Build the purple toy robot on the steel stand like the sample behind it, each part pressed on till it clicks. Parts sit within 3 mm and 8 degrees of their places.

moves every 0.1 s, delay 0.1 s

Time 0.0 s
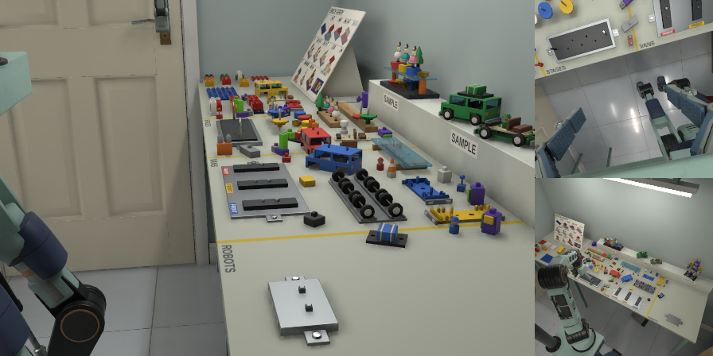C518 R441522565500600500515500401138e387406513

hold
B501501500
B505505500
B510510500
B514516500
B519520500
B523524500
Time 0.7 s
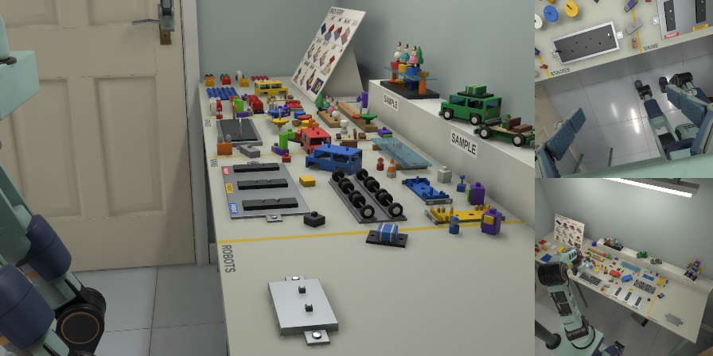C518 R444522569500600500515500401138e390406518

B526528500
B528531500
B531534500
B533535500
B534536500
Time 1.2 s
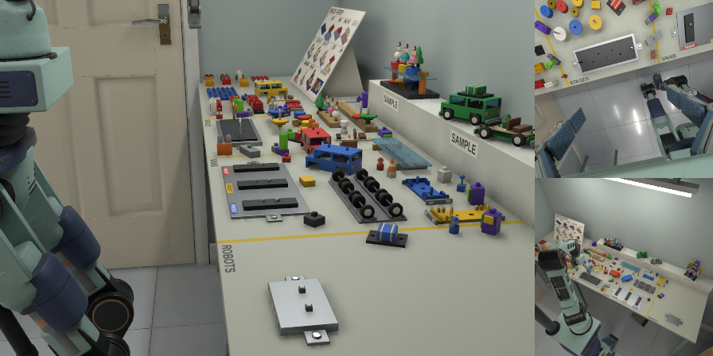C518 R456522587500600500515500401138e402406535

B534536500
B534536500
B532534500
B531533500
B529530500
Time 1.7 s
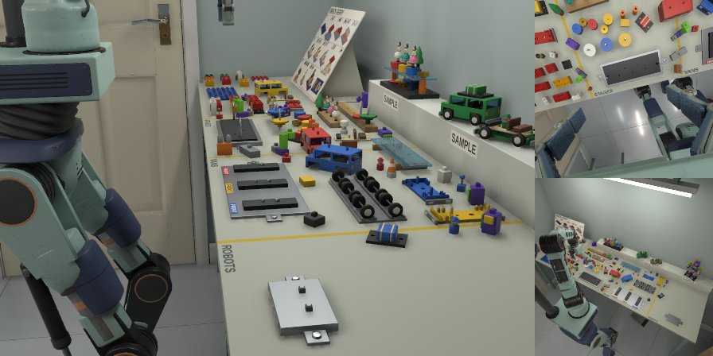C518 R472522609500600500515500401138e418406558

B526528500
B523524500
B518520500
B514515500
B509510500
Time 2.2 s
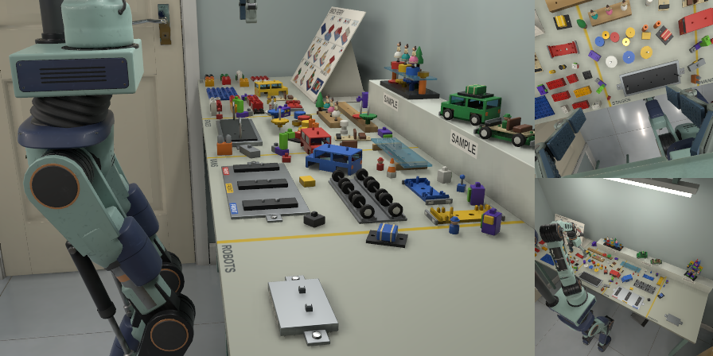C518 R484522626500600500515500401138e429406574

B505505500
hold
hold
hold
hold
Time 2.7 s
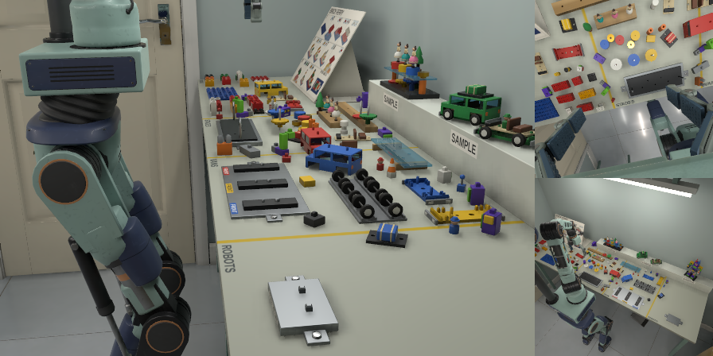C518 R486522629500600500515500401138e431406577

R499495512500498500460
R497492526500494500460
R496503543500485500460
R495517555500475500500
R494525561500468500500
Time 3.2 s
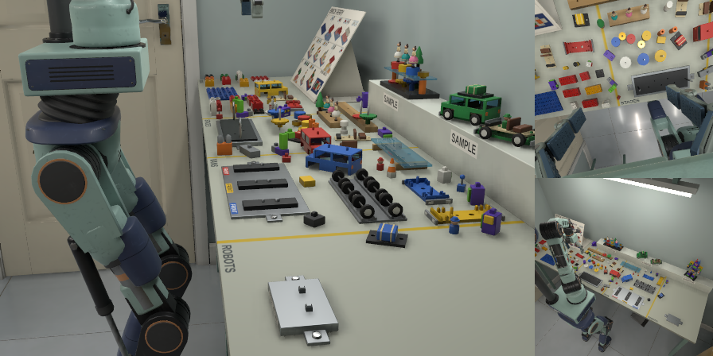C518 R484521639500600500526500404138e433408582

R494526560501464500500
R494526560501461500460
R494526560502461499460
R494526561502462499460
R494527562501461500460
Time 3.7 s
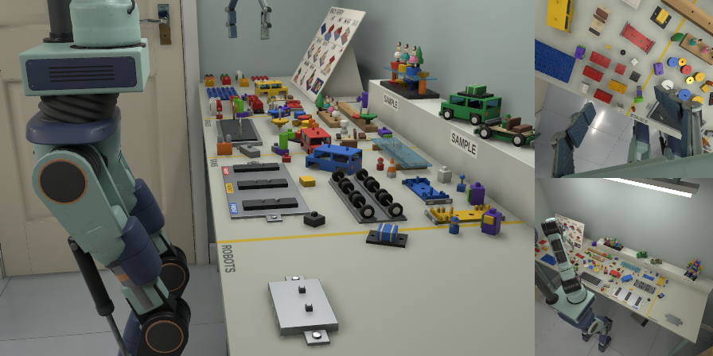C518 R481535672499600499581500442101e444423605

R494528562501460500460
R495530559502462500460
R496535550502469500460
R497541540501477499473
R498539524501486499500
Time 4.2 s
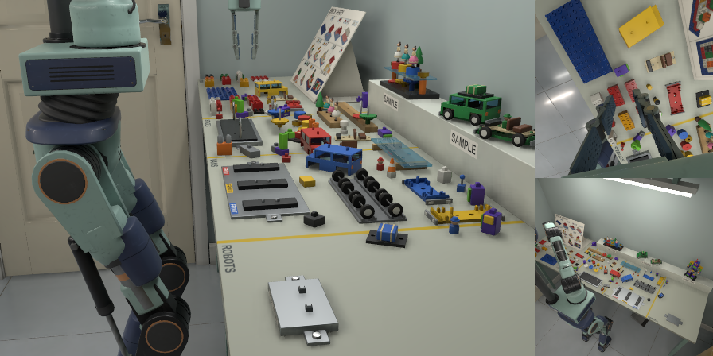C518 R477551703499600499600501506028e451450626

R500528509
R501514501502499500500
hold
hold
hold
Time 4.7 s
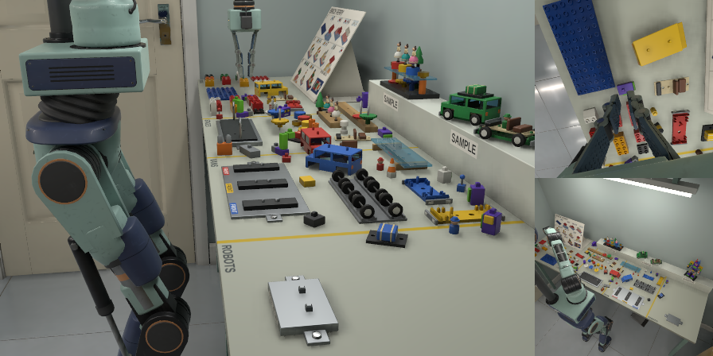C518 R477564710499600500598501519016e452462632

R500512500
R500525500
R499529499
R499524499
R500513499
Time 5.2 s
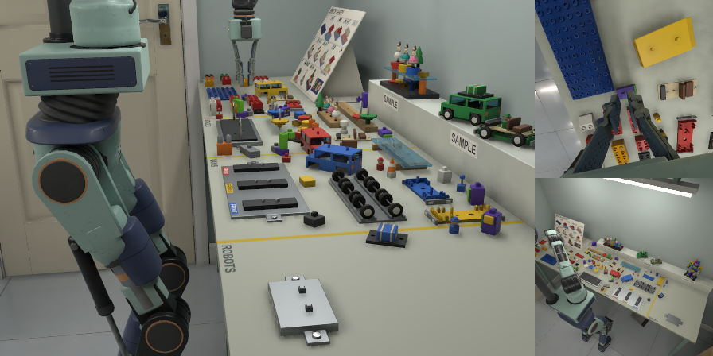C518 R476572710499600500598501519016e453466633

R500505500
hold
hold
R500506499500501500500
R500511499500501500484
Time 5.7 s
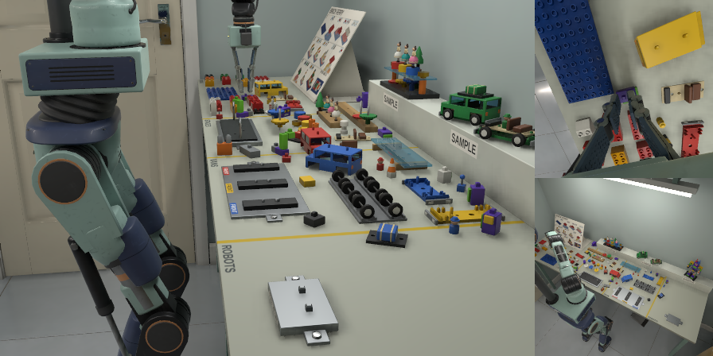C518 R476576709500600500598500519016e453468634

R500509499
hold
hold
hold
hold
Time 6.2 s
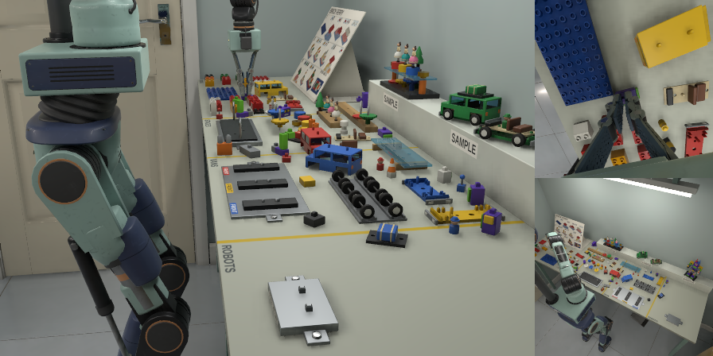C518 R476578709500600500598500518006e453469634

hold
hold
R500488500
R500474500
R500461501
R500458500
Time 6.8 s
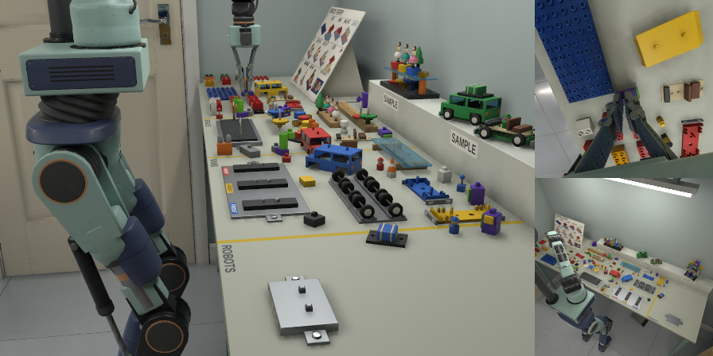C518 R476573709500600500598500518006e453466633

R500466500
R500476500
R500489500
R500496500
hold
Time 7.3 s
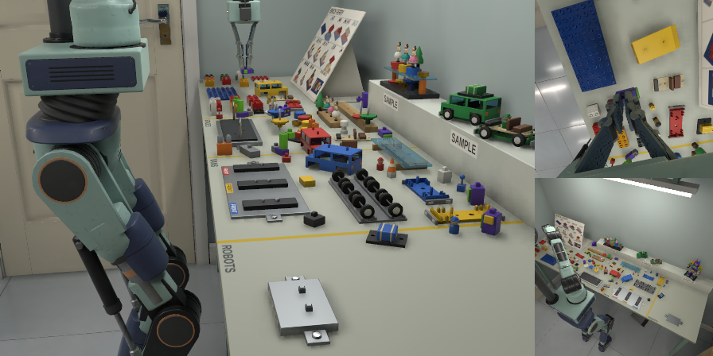C518 R476557709500600500598500518006e452458630

hold
B500498500
B500493500
B500486500
B500480500
B500474500
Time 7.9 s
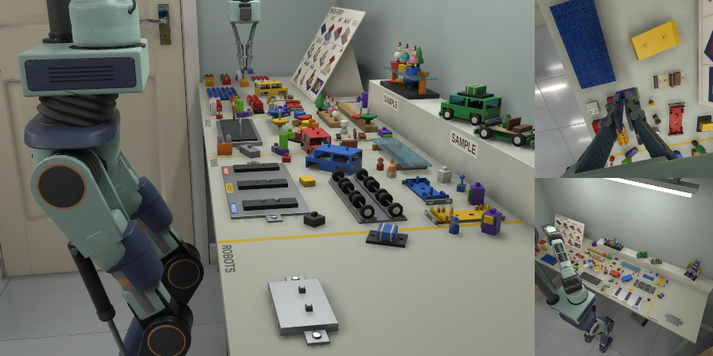C518 R477557706500600500598500518006e452458627

B499470500
B499468500
B500467500
B500467499
B500470499
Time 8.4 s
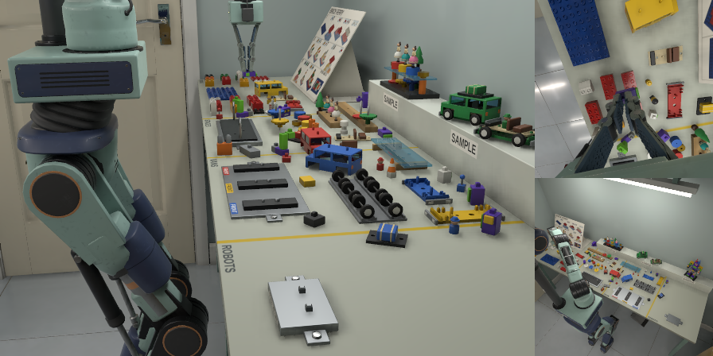C518 R479557690500600500598500518006e454458611

B500474500
B500480500
B500487500
B500493500
hold
